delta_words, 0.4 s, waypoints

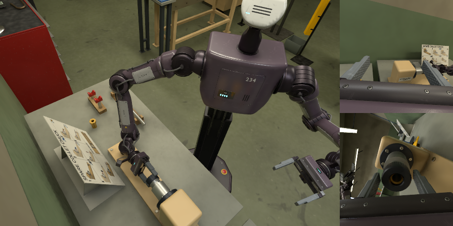R -34 978 426, 64 0 -77, -32 91 -27, 69. L 419 690 292, -93 11 -34, -35 -10 93, 110. Base. Camera 1928, 4 77 64, 100 -5 0

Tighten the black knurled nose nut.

R right 0 tipnear 31 tipleft 37 L right 0 tipaway 0
